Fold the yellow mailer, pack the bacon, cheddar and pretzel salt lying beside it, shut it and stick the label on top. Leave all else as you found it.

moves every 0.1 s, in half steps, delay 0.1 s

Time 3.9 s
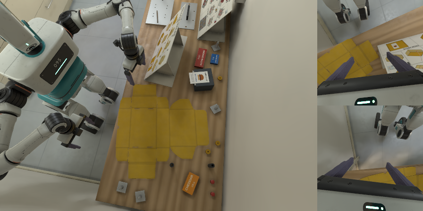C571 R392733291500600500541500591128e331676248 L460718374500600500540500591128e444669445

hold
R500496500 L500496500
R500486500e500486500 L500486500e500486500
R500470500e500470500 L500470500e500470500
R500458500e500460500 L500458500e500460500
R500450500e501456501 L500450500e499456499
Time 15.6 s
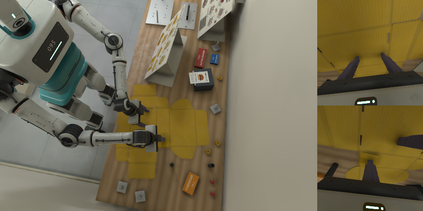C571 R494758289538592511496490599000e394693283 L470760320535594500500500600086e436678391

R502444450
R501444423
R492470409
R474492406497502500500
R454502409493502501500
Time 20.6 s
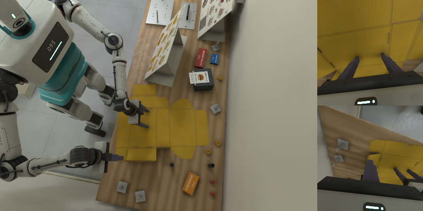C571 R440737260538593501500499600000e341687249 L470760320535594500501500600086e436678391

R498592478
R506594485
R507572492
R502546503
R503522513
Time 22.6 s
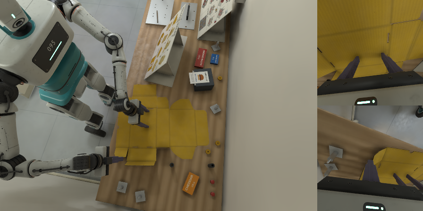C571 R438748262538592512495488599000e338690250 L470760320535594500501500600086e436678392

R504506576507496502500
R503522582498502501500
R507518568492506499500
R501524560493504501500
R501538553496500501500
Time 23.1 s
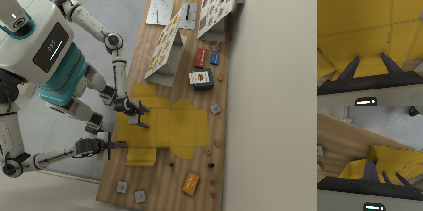C571 R439749281537592512496488599000e341694253 L470760320535594500501500600086e436678392

R501548540
R503548526
R501534512
R501514502
R500480484
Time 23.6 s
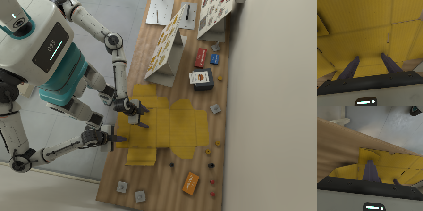C571 R438758289538592511496490599000e343700257 L470760320535594500501500600086e436678392

R501452466
R503444449503500500500
R504450441
R504446443498502501500
R503440455493504501500
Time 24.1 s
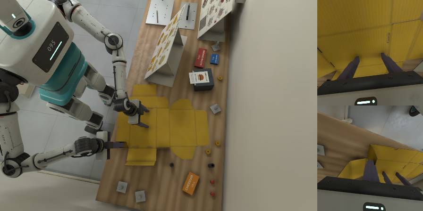C571 R438745278537592512496489599000e341694253 L470760320535594500501500600086e436678392

R502462473493502501500
hold
hold
hold
hold
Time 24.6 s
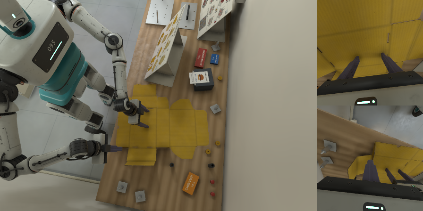C571 R438738273538592508497493600000e341690250 L470760320535594500501500600086e436678392

hold
R504504499
R506506498
hold
hold
R533500525497502500540 L500486503500500503460e511484504
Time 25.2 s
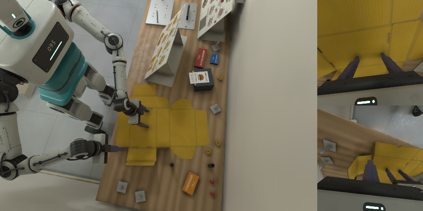C571 R439739273538592508497493600000e342690250 L470760320535594500501500600086e436678391

R561496551494502499540 L502450509501500502460
R568492564494502499540 L518438532500500497460
R565492566494504499540 L524456560498498494500
R564498562493504498540 L533476578499498493460
R559506556493502498540 L541488588501500492460e537482583
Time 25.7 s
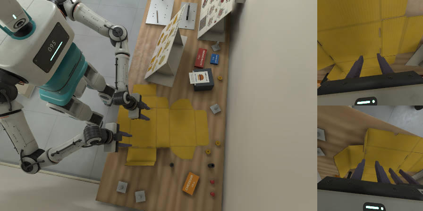C571 R452737286538592504499496600046e360697258 L473750327537593500500500600046e444671400

R542528541 L540492593501500492460
R525552526499500498500 L540494593501500492478
R513574513 L539500589501500492500
R505586503 L537510580502500493500e510492571
R500574500 L531538559502500496500
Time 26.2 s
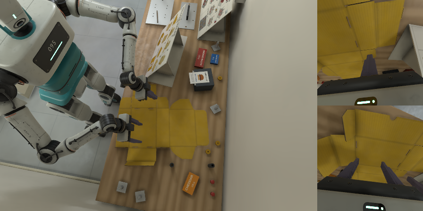C571 R463748296539592500500500600086e369702267 L484747352545589499501501600000e451668425

R499556498 L526564536
R499542498 L515562516
R500532500 L507542499
R498530501 L500522484499500498500
L501510479
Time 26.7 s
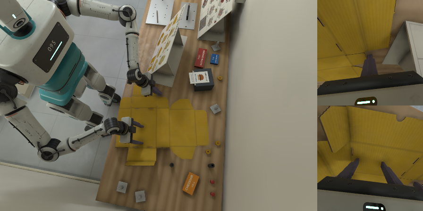C571 R463760296540592500500500600086e367706269 L490759360547588500501500600000e451674430

R497530500 L504504482500500500500
hold
L503504490
R498530501
hold
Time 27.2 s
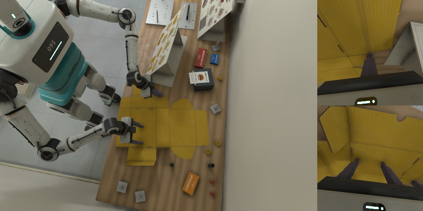C571 R463760295540591500500500600086e366706269 L490760359547588501500499600000e450675428

hold
L503500490
L501492489
L503480488
R498530501500500503500 L503470485e504480499
L501468482496502501500e505478503
L500468477488506501500e505482513
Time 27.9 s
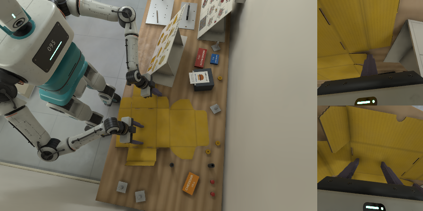C571 R463760295540591500500500600086e366706269 L490755358547588501500499600000e451672428

L502466470483510501500
L502470458477512500500
L501476446476512501500
L499488434
L498502426496504501500
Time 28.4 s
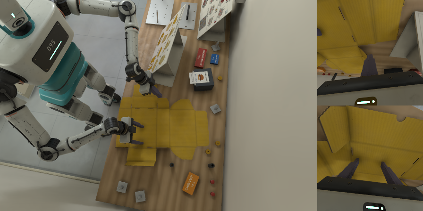C571 R463760295541591500501500600086e366706269 L490746350546587483508515599000e452669434

L502506428506498501500e491502418
L502512435510494500500e486498407
L501526440507496499500e480510416
L501538446504498499500
L502548460
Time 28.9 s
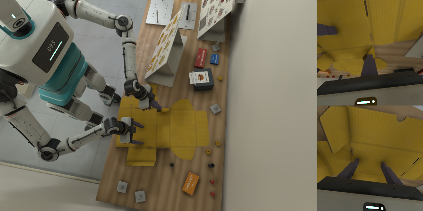C571 R463760295541591500501500600086e366706269 L490750332547588489506510599000e448671412

L502548473
L503536488
L503514498
L502476519
L503444543498500501500
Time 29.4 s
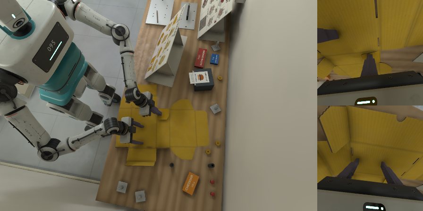C571 R463760295541591500501500600086e366706269 L489758328547588489506509599000e444676404

L503446569e535460584
L497468586501500502500
L480488592505498503500
L464502590507496505500
L448508586508496507500e506488569
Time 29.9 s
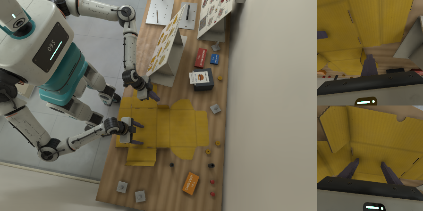C571 R463760295540591500501500600086e366706269 L486747348547588490505509599000e451669425

L440510585509496508500
L439508581507496509500
L436510581507496509500
L438512579507498509500
L441516577508498507500e491498553
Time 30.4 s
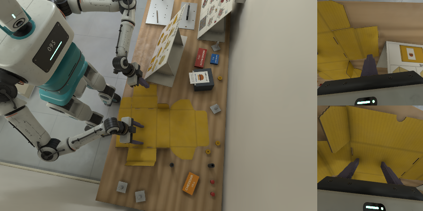C571 R463760295540591500501500600086e366706269 L469749371541591496502503600000e451668443

L449536565507498505500e489510541
L458554551504498505500e488522527
L475554527
L492540503
L499524486
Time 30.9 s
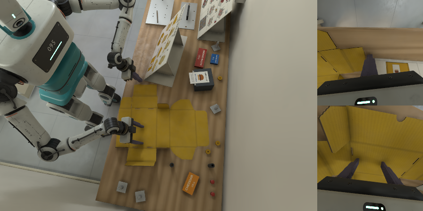C571 R463760295540591500501500600086e366706269 L458759384538592499501501600000e448672454

L501508476501500502500
L502504480
hold
hold
L503494490
L504482489
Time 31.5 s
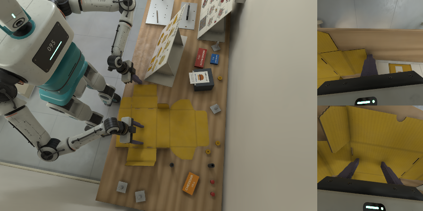C571 R463760295541591500501500600086e366706269 L457761382538593501500499600000e449674450

L505472486
L505468483496502501500
L504466479492502499500
L503466475487504500500
L505466468480508500500e497482525
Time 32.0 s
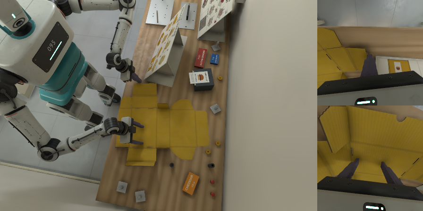C571 R463760295541591500501500600086e366706269 L458754380538593499501500600000e449671451

L505468461473512501500e493482536
L505476448469512499500
L506486439467512500500
L504510434474510500500
L503540439487506500500
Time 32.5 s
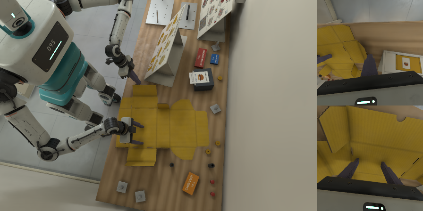C571 R463760295541591500501500600085e366706269 L458744371537590476509523597000e448667459

L504568456500502503500
L505548471506498501500
R496530501 L501514479e508504461
L500482474506498501500
L500464467506498501500
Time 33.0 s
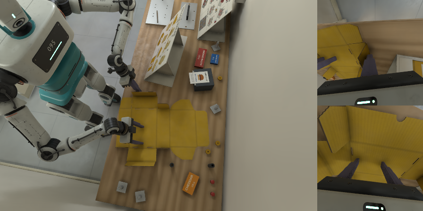C571 R463760295541591500501500600085e366706269 L458754361536589474510524596000e449674450

L500456462507498499500
L501458453508498501500
L501462443508496501500
L501472436510496500500e505478415
L499478440512496499500
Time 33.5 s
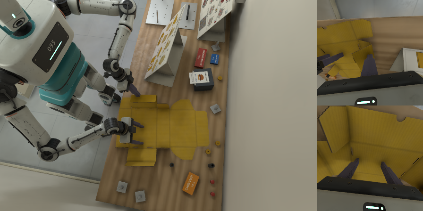C571 R463760295541591500501500600085e366706269 L458743350537591482507517598000e452669434

L487462470513494500500
L470448503511494501500
L450466534510496500500
L437496552510496500500
L436520558508498501500e499506506
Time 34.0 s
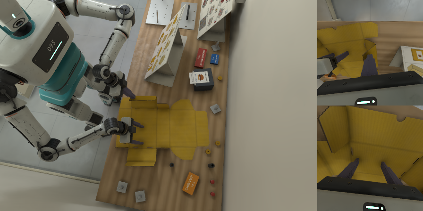C571 R463760295541591500501500600085e366706269 L451733346538592493503506600000e452664421

L444534554508498501500
L465554543507498502500
L485574530504498502500
L499590521
L507592515e490542510
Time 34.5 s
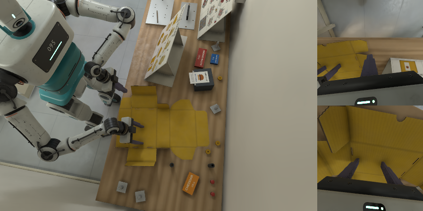C571 R463760295541591500501500600085e366706269 L438745359538593499501500600000e451670423

L507572505e491530502
L503544495e493520495
L500520484
L501506479
L501504482
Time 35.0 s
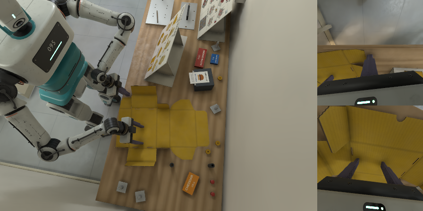C571 R463760295541591500501500600085e366706269 L439761360538593500500500600000e449678423

L503504488
hold
hold
L503494490
L503482488
L503472485
